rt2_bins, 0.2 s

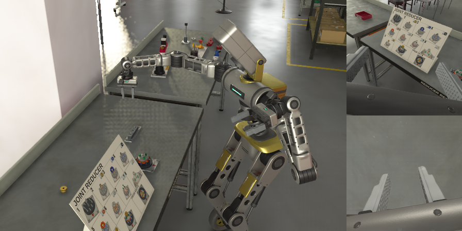R 466 -565 923, 0 0 -100, 88 -48 0, 45. L 340 357 1211, 95 -11 -29, -14 -98 -10, 110. Base. Camera 1101 1328 1951, -38 -78 -50, -90 43 2

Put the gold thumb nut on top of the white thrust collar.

0 128 128 128 128 128 128 150 128 128 128 128 128 128 0 143 128 139
